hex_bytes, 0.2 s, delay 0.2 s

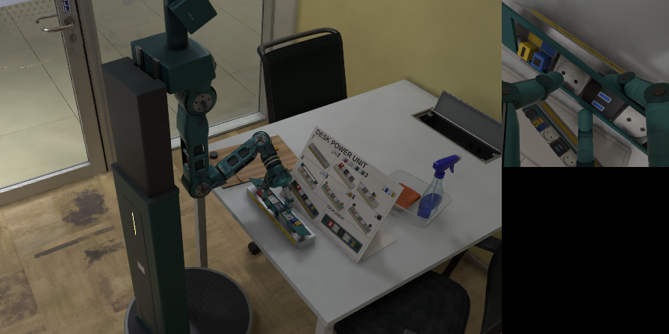R 144 1256 1368, 20 93 -29, -48 36 80, 47, tips 0 -36 153, 25 15 151, -27 15 152. Base. Camera 1323, 2 62 78, 100 -2 0

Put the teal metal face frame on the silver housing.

8007E37CA800800800CFA80080080087384183D7B9826821800800800
